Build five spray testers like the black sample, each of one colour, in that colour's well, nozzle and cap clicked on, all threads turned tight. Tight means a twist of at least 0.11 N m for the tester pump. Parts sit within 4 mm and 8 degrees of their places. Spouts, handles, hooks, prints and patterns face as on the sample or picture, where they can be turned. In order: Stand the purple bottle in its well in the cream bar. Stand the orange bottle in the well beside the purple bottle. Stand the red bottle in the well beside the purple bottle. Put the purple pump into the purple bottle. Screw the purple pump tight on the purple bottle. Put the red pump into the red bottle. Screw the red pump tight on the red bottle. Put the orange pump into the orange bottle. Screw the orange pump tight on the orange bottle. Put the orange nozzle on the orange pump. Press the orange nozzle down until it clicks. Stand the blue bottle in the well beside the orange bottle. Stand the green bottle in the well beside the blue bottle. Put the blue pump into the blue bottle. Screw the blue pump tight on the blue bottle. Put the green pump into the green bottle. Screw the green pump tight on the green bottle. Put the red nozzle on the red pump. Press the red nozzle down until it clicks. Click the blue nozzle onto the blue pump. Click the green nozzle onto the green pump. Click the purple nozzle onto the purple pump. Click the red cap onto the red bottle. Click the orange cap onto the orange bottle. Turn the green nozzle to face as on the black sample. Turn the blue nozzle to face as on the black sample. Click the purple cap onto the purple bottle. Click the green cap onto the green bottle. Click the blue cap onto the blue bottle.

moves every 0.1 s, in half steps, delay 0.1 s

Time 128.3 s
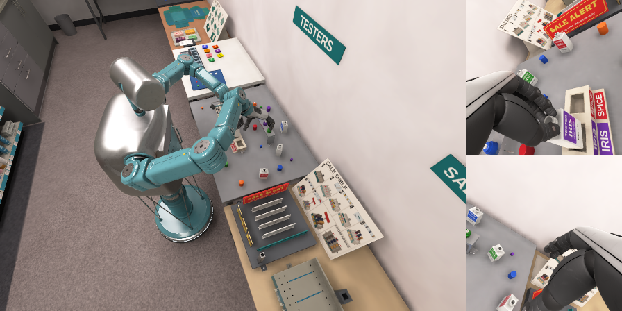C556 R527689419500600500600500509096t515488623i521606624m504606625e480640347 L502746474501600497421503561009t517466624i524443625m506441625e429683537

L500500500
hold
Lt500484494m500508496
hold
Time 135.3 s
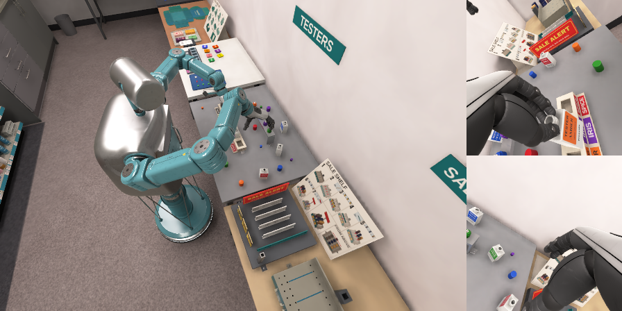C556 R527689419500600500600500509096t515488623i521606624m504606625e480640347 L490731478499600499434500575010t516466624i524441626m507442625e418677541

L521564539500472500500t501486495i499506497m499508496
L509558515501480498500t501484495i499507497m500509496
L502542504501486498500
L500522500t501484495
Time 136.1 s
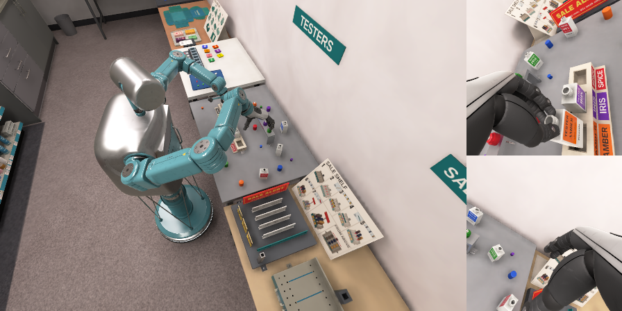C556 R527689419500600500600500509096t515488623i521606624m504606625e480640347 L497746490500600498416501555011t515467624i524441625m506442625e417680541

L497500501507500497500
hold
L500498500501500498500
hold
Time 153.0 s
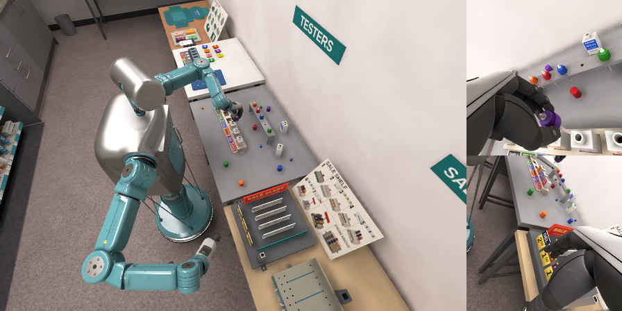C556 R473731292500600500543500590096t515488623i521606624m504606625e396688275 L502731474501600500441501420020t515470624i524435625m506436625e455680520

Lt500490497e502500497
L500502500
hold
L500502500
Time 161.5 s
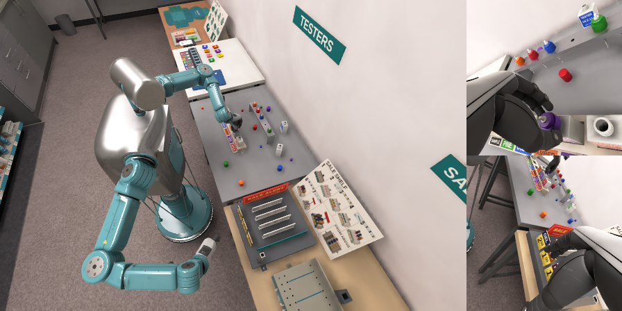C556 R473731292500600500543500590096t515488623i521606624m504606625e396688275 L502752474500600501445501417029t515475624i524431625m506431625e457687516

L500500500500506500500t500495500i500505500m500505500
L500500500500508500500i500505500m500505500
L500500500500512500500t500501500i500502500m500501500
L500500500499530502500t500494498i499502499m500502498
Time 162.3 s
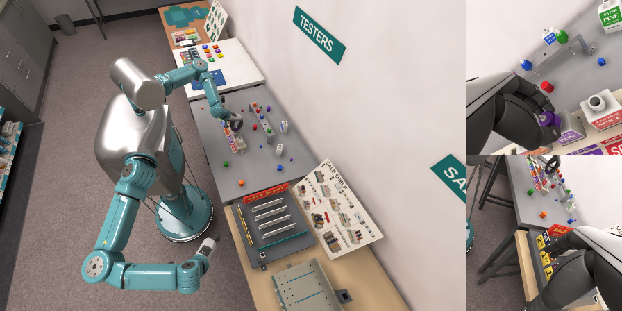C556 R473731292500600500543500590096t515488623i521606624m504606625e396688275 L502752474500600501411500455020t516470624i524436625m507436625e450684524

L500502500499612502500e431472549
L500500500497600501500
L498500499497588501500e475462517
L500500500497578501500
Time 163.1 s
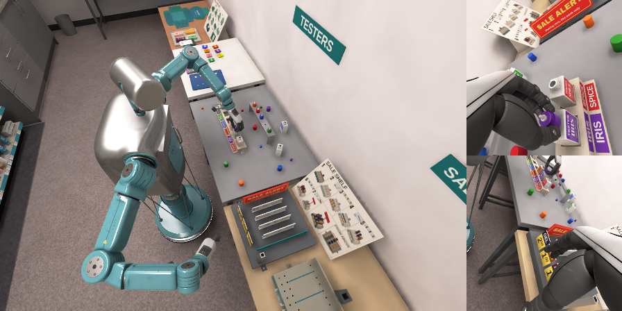C556 R473731292500600500543500590096t515488623i521606624m504606625e396688275 L502752474500600501428499570019t516470624i524436625m507436625e438671534

L500500500500556500500
L498502499500570500500e513546491
L498500499499588502500
L498500499499602502500
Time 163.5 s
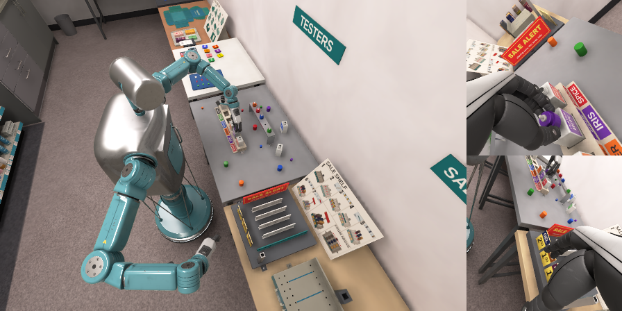C556 R473731292500600500543500590096t515488623i521606624m504606625e396688275 L502753474500600501468499595019t516470624i524436625m507436625e440676532

L501500498500610500500
L501500498500612500500e579512431
L500500500500614500500
L500500500502614501500
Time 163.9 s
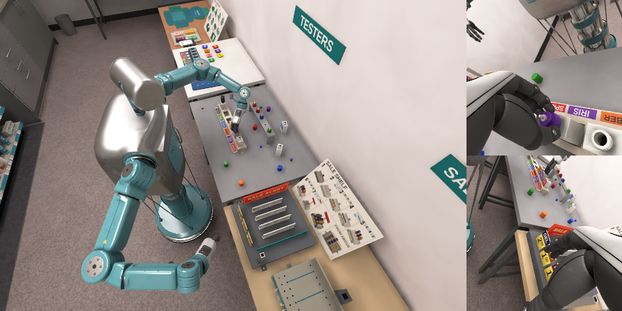C556 R473731292500600500543500590096t515488623i521606624m504606625e396688275 L502753474500600500545500589019t516470624i524436625m507436625e453682522

L500502500503614499500e564494417
L500500500503602499500
L501500503503582499500
L501500503503552499500
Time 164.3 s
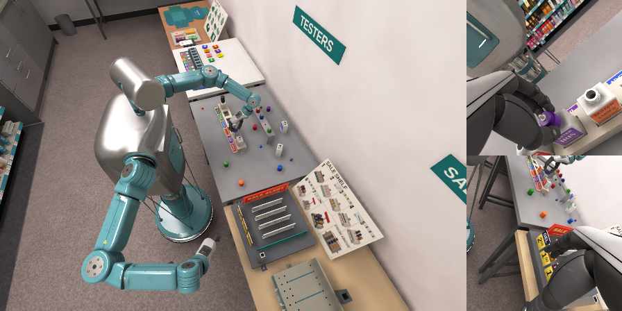C556 R473731292500600500543500590096t515488623i521606624m504606625e396688275 L502753474500600500595501533019t516470624i524436625m507436625e466682506

hold
hold
hold
L500500500500498500500t501486496i498507498m499507497
L500500500500496500500t500494498i499503499m500503499e500494500
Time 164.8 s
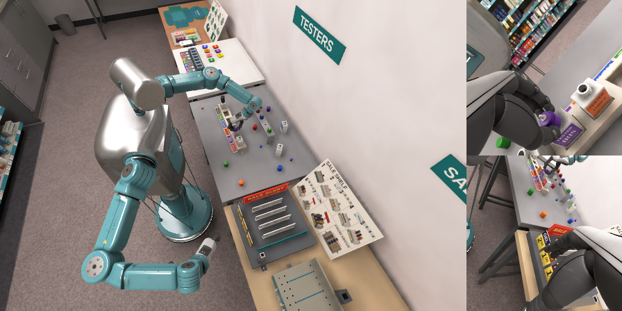C556 R473731292500600500543500590096t515488623i521606624m504606625e396688275 L502753474500600500598500518019t516470624i524436625m507436625e468682502

L500500500500492500500t500501500i500499500m501500500e501494503
L500500500500488500500t500501500m500499500
L500500500500478500500t500501500i500498500m500498500
L500500500500462500500t500501500i500498500m500497500
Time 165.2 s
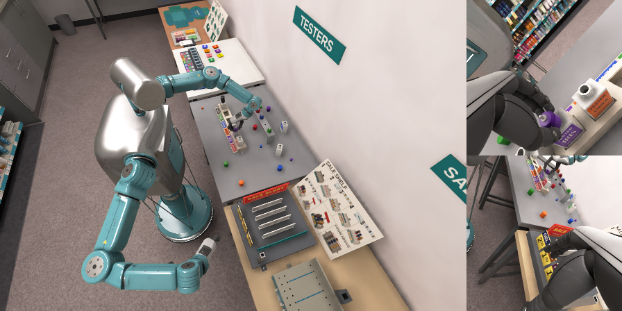C556 R473731292500600500543500590096t515488623i521606624m504606625e396688275 L502753474500600500597500523022t515472624i524435625m507435625e468681503

L499500502500430500500t500503500i500496500m500496500
L499500502500400500500t500506500i500494500m500495500e456498567
L499500502500386500500
L500500500500382500500e426490584
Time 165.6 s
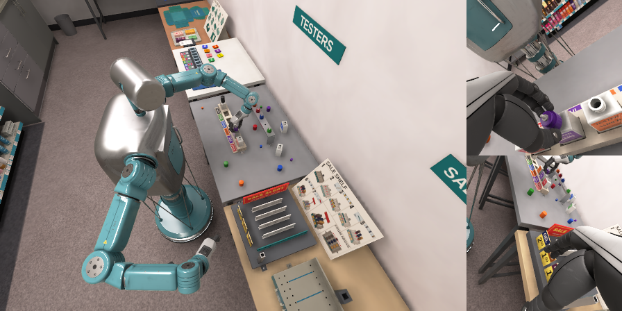C556 R473731292500600500543500590096t515488623i521606624m504606625e396688275 L502753474500600501576500566029t515475624i524431625m507430625e462682511

L500500500498380499500
L500498500499382497500e420480570
L499498502498394499500
L500498500498404499500
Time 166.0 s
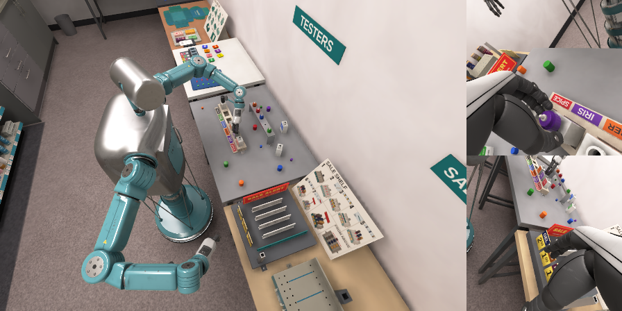C556 R473731292500600500543500590096t515488623i521606624m504606625e396688275 L502753474499600501499499600035t515478624i524428625m507428625e446679528

L500500500498416499500e467460522
L499498497498432499500
L498498499500442500500e485478509
L498500499500444500500
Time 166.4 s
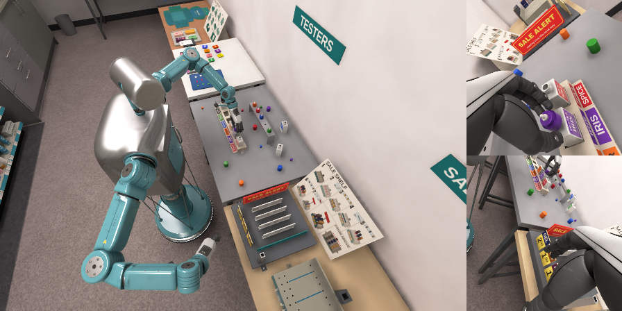C556 R473731292500600500543500590096t515488623i521606624m504606625e396688275 L502753474500600501441499581035t515478624i524428625m507428625e439672533

L500500500500442500500
L501500498500442500500
L501500498500434500500
L502500501500420500500
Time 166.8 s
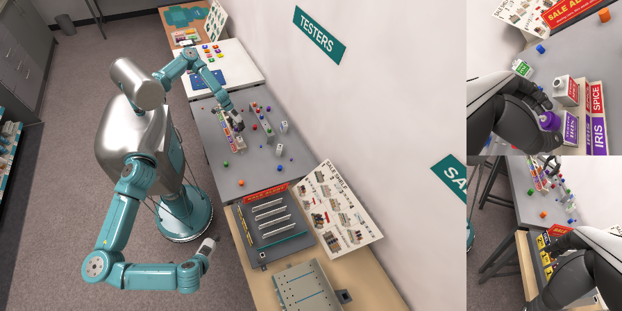C556 R473731292500600500543500590096t515488623i521606624m504606625e396688275 L501753474499600501414499551035t515478624i524428625m507428625e436674534

L503498502499406497500
L504498500499394497500e552528466
L503500499501386498500
L501500498501382498500
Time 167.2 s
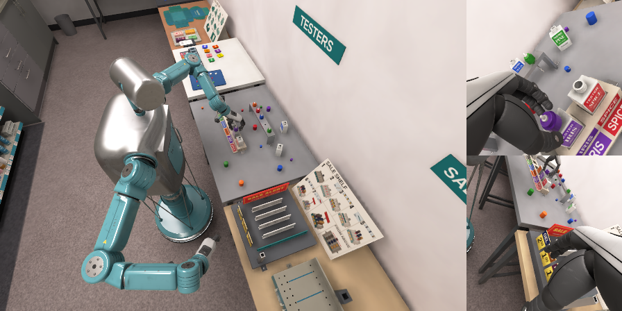C556 R473731292500600500543500590096t515488623i521606624m504606625e396688275 L502753474499600500401499487035t515478624i524428625m507428625e441680531

L500500500502388501500e574528431
L498500499502418501500
L498500499502450501500
L498500499502476501500
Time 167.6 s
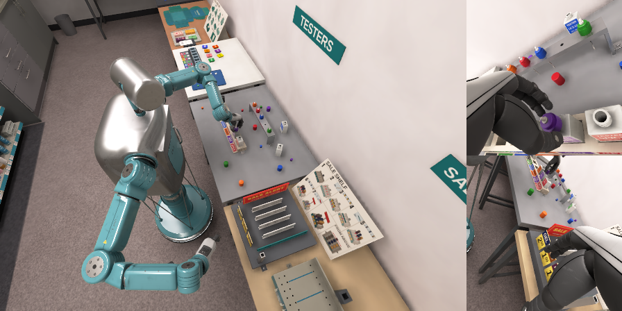C556 R473731292500600500543500590096t515488623i521606624m504606625e396688275 L502752474500600500437500422035t515478624i524428625m507428625e455686519

hold
hold
Lt500499500m500501500
L502502501500504500500t500495500i499505500m500505500
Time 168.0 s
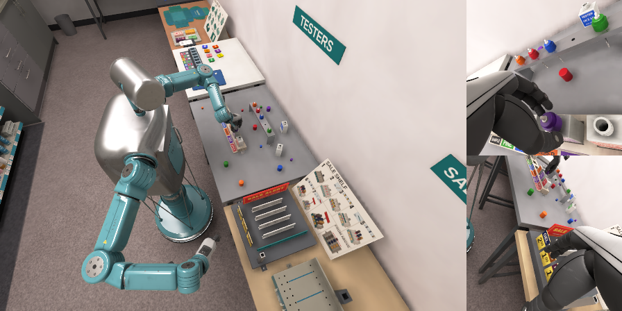C556 R473731292500600500543500590096t515488623i521606624m504606625e396688275 L502752474500600500446500416035t515478624i524428625m507428625e457687516

L502502501500506500500
L500500500500506500500i500505500m500505500
L500500500500506500500t500496500i500505500m500505500
L500500500500508500500i500505500m500505500
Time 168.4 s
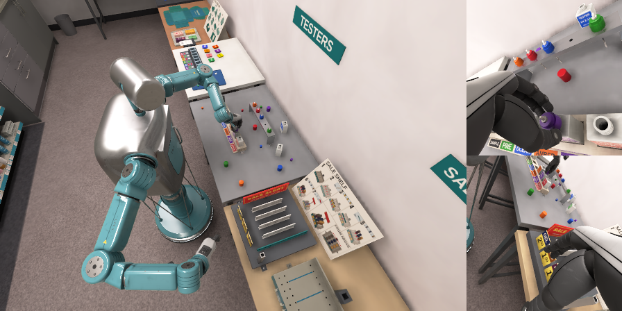C556 R473731292500600500543500590096t515488623i521606624m504606625e396688275 L502753474500600501443500418026t515474624i524433625m507433625e457687517

L500500500500512500500t500496500i500505500m500506500
L500500500500530500500t500499500i500501500m500501500
L500500500500552500500t500493498i500502499m500503498e470480536
L500500500499580502500t501486496i499505498m499505497
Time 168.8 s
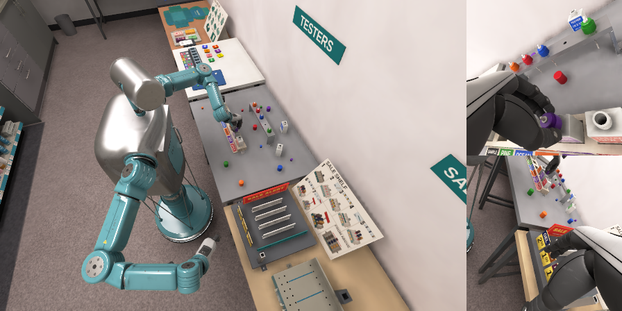C556 R473731292500600500543500590096t515488623i521606624m504606625e396688275 L502752474500600501434501425022t515473625i524436626m507437626e455686519

L500502500499602502500t501482494i499508497m499508496
L499500502498612499500t501484496e422472560
L497500501498612499500t501484496i499508498m500508497
L498500499500602500500
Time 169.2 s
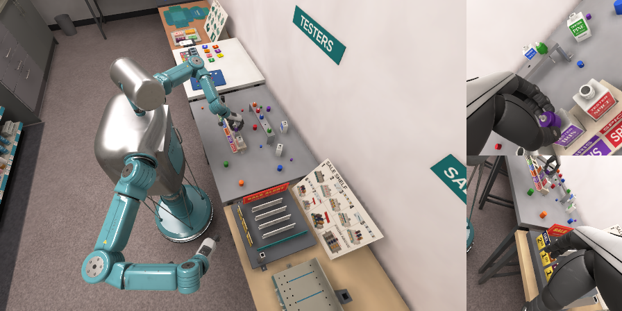C556 R473731292500600500543500590096t515488623i521606624m504606625e396688275 L502753474499600501401500484019t516471624i524437625m506437625e442681530

L500500500499590502500e479460515
L500500500497578501500
L502500501498564499500
L502500501500554500500
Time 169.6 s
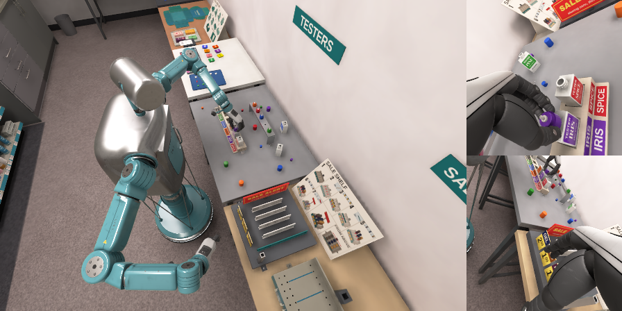C556 R473731292500600500543500590096t515488623i521606624m504606625e396688275 L501753474499600501413499550019t516471624i524437625m506437625e436673534

L502500501500550500500
L502500501500552500500e508512495
L500500500500554500500
L498500499500566500500e515544491
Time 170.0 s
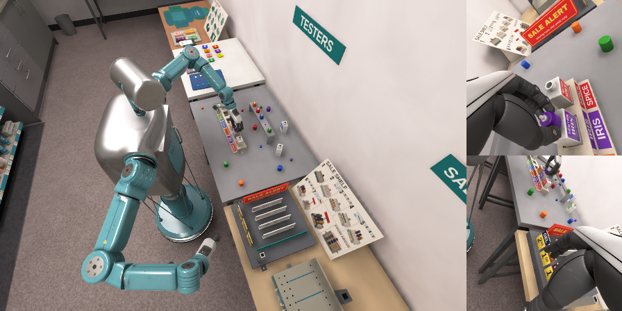C556 R473731292500600500543500590096t515488623i521606624m504606625e396688275 L502753474500600501438500579019t516471624i524437625m506437625e439671533

L499500497500584500500
L499500497500598500500
L500500500500606500500
L500500500500612500500
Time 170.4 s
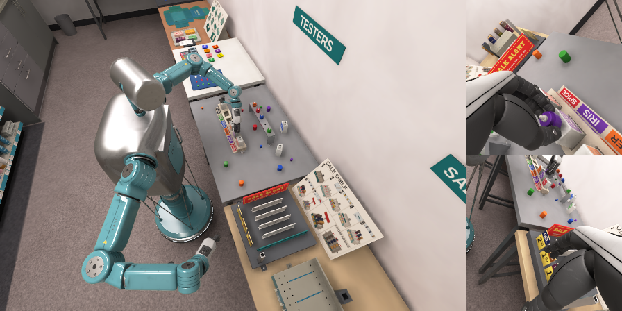C556 R473731292500600500543500590096t515488623i521606624m504606625e396688275 L502753474500600500492500600019t516471624i524437625m506437625e444679529

L498500499500614500500t500484495e578510424
L500500500502614501500
L500500500503614499500e566496417
L500502500503606499500
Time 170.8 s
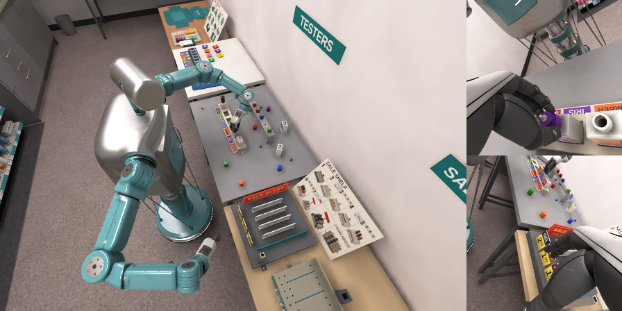C556 R473731292500600500543500590096t515488623i521606624m504606625e396688275 L502753474500600499567501574019t516471624i524437625m506437625e460683514

L502500501503586499500e535490444
L501500503503558499500
L501500503503528499500
hold
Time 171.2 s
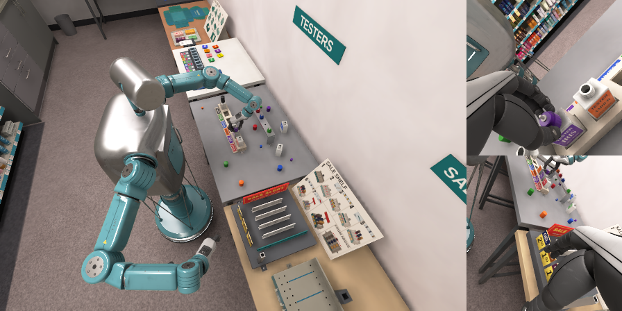C556 R473731292500600500543500590096t515488623i521606624m504606625e396688275 L502753474500600499598500521019t516470624i524437625m506437625e468681502

hold
L500500500500496500500t500488496i498507498m500506498
L500500500500494500500t500495499i499503499m500502499
L500500500500492500500t500501500i500499500m500499500
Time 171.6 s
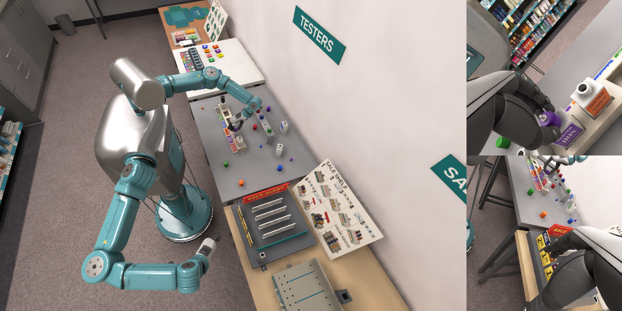C556 R473731292500600500543500590096t515488623i521606624m504606625e396688275 L502753474500600500598500518019t515471624i524437625m506437625e468681502

L500500500501488498500
L500500500501474498500t500501500i500498500m500498500
L499500502500454500500t500502500i500498500m500498500
L499500502500424500500t500505500i500494500m500494500e470498547
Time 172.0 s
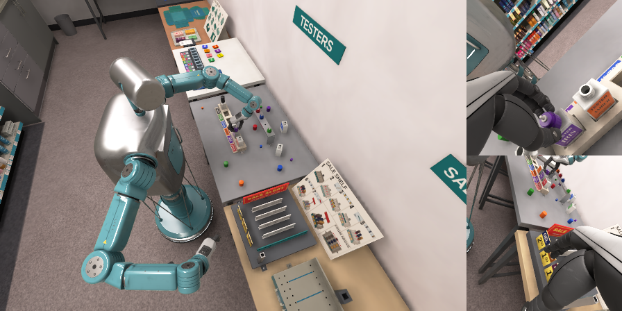C556 R473731292500600500543500590096t515488623i521606624m504606625e396688275 L502753474500600501596499529023t515473624i524435625m506435625e467682504

L500500500498396499500t500507500i500493500m500494500
L500500500498384499500t500504500i500495500e436494583
L499500502498382499500
L499498502498382499500e421484578
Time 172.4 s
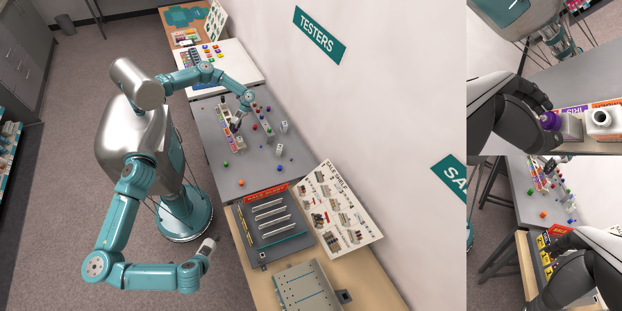C556 R473731292500600500543500590096t515488623i521606624m504606625e396688275 L502753474501600501556499583035t515478624i524428625m506429625e458681517

L500498500498384499500
L500498500498398499500
L500500500498414499500e456470532
L500500500498424499500
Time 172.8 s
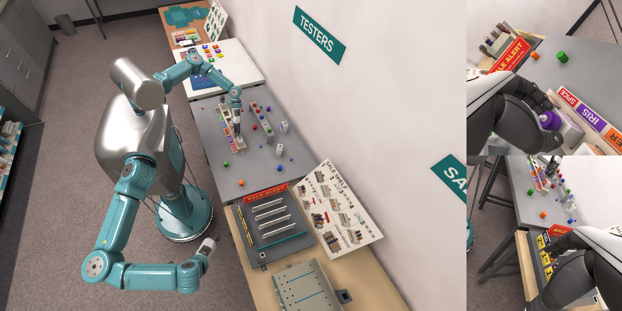C556 R473731292500600500543500590096t515488623i521606624m504606625e396688275 L502753474500600501477499597036t515479624i524428625m506428625e442678531

L498500499498434499500
L498498499498444499500
L498498499499448502500e490494505
L499500497499446502500
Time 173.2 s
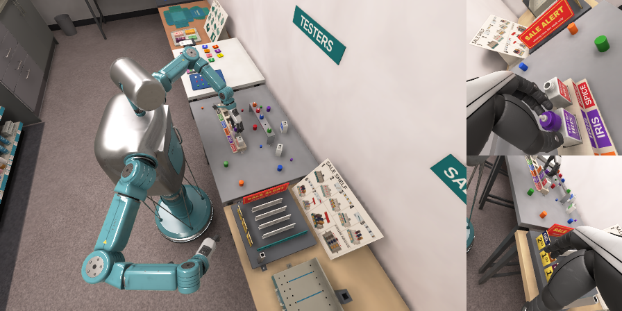C556 R473731292500600500543500590096t515488623i521606624m504606625e396688275 L502753474501600501434500575036t515479624i524428625m506428625e438671533

L500502500500442500500
L502500501501432498500
L503498502501418498500
L504498500499406497500e528530482
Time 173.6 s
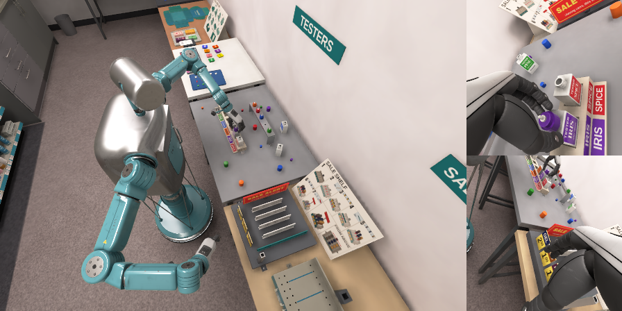C556 R473731292500600500543500590096t515488623i521606624m504606625e396688275 L501753474499600501409499541036t515479624i524428625m506428625e436676534

L503500499499394497500
L503500499498384499500e572528449
L501500498500380500500
L501500498503392499500
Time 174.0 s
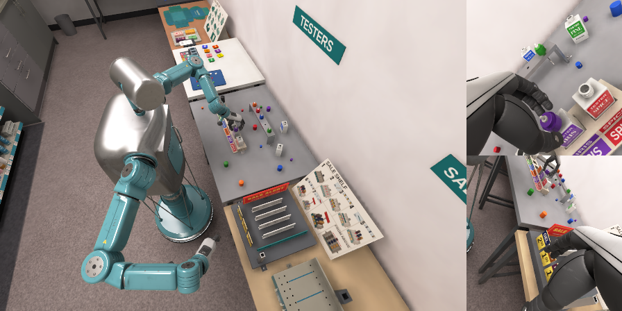C556 R473731292500600500543500590096t515488623i521606624m504606625e396688275 L502753474500600500406500467036t515479624i524428625m506428625e445682528

L498500499502418501500e551522445
L497500501500446500500
L500500500500474500500
hold
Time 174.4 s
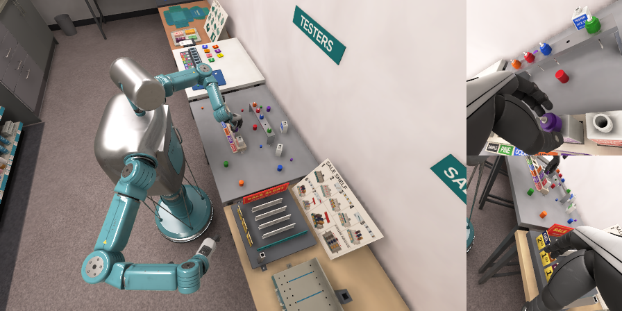C556 R473731292500600500543500590096t515488623i521606624m504606625e396688275 L502753474501600500443501418036t515479624i524428625m506428625e456687517

hold
hold
L500500500500504500500t500495500i500505500m500505500
L500500500500506500500t500494500
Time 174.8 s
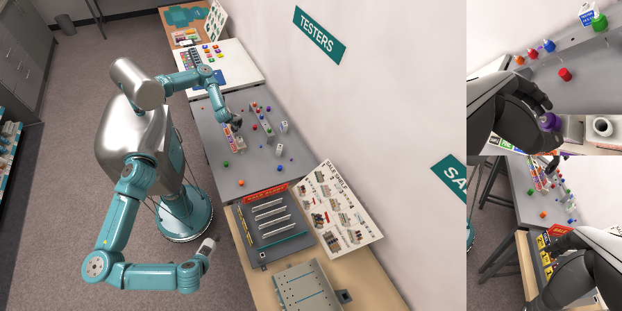C556 R473731292500600500543500590096t515488623i521606624m504606625e396688275 L502753474501600500446500416036t515479624i524428625m506428625e457687516

L500500500500506500500i500505500m500505500
L500500500500506500500t500495500i500505500m500505500
L500500500500508500500t500496500i500505500m500505500
L500500500500510500500t500501500i500505500m500505500
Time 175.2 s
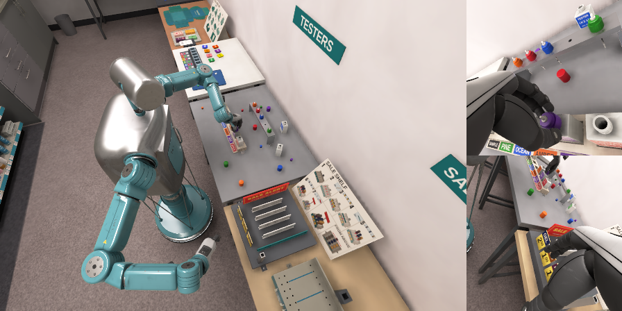C556 R473731292500600500543500590096t515488623i521606624m504606625e396688275 L502753474501600500442501418024t515473624i524434625m506434625e456687517

L500500500500520500500t500497499i499502499m500502499
L500502500500532500500t501490497i499503499m500504498
L499502502502548501500t501482495i499505498m500505497
L500500500500562500500t501482495i499507498m500507497e464478539
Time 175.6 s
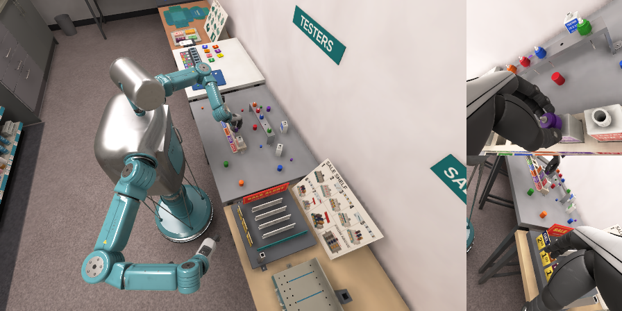C556 R473731292500600500543500590096t515488623i521606624m504606625e396688275 L502753474501600500431501428022t516473624i524436625m506436625e454686520

L500500500500570500500i499508498
L500500500500572500500m499508497
L499500502499570502500
L499500502499570502500e454478532
